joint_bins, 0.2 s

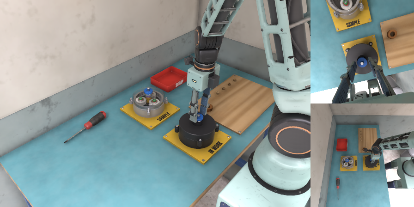R joints -17 17 -40 133 20 35 -38, 352 -112 982, 1 0 -100, -1 -100 0, 45. Torso joints 416. Base. Camera -57 525 1583, 56 -57 -60, -72 -69 -1

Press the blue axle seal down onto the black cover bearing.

125 125 126 128 124 131 132 83 128 128 128 128
